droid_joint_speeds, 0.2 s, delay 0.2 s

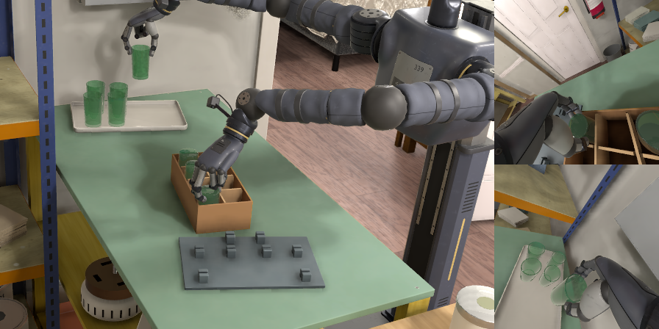R joints 80 80 -70 72 67 -68 36, 538 -659 994, 0 4 -100, 75 -66 -3, 45, tips 15 16 124, 24 76 126, 7 76 125, -9 41 58, -21 40 53. L joints 94 3 -109 69 62 -72 93, 649 -26 890, 0 0 -100, -95 -30 0, 40, tips 15 -16 124, 24 -71 125, 6 -72 125, -10 -42 56, -22 -42 51. Torso joints 651. Base. Camera 1432 1296 1771, -49 -74 -46, -85 51 9

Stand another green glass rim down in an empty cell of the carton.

[0.09, -0.09, 0.01, 0.01, 0.53, -0.18, 0.33, 0.69, 0.000, 0.000, 0.000, 0.000, 0.000, 0.000, 0.000, 0.000, 0.000, 0.000, 0.000, 0.000, -0.002, 0.004, -0.009, 0.04, 0.00, 0.03, 0.00, 0.03, -0.03, -0.03, 0.51, -0.001, 0.013, 0.000, 0.001, -0.018, 0.000, 0.000, -0.017, 0.001, 0.000, 0.000, 0.000, 0.000, 0.000, 0.000, -0.006, 0.000, 0.000, 0.00]
